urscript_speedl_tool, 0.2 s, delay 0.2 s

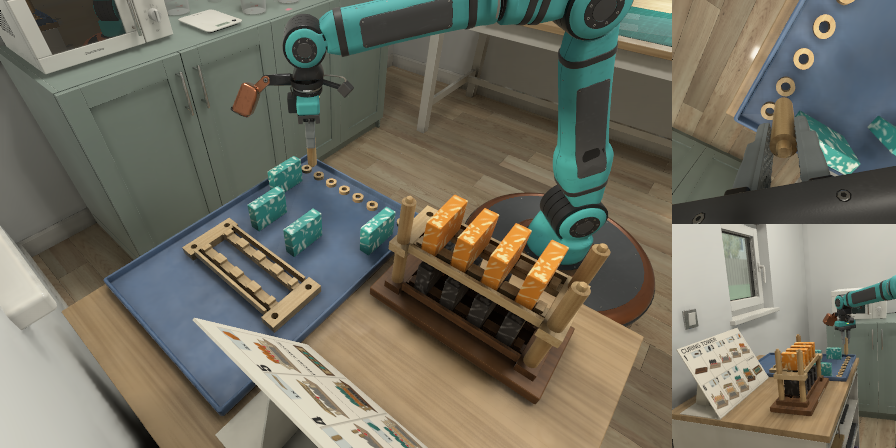R -65 521 819, 0 100 0, 5 0 -100, 21. Camera 1436, -1 70 71, 100 1 0

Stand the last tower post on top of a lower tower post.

speedl(in_tool([0.122, 0.177, -0.090, 0.00, 0.00, 0.00]), a=5)
rq_move(255)
